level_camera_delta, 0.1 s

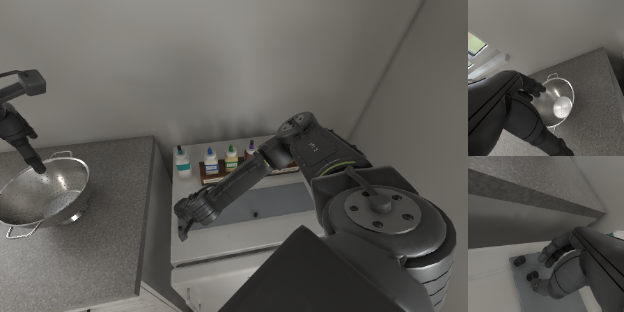R -156 651 316, 0 100 0, -77 0 64, 24, tips 13 21 104, 20 58 105, 5 58 105, -8 34 55, -18 33 50. L -328 243 239, 0 100 0, 67 0 -75, 81, tips 13 10 103, 18 -89 104, 3 -90 105, -11 -90 102, -24 -88 86. Base. Head -42 47. Camera 691, 0 73 68, 100 0 0

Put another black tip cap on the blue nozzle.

R501517500500500500491t500504500i500494500m500495500r500500500l500500500 L500500500500500500500 B500500500 E500499
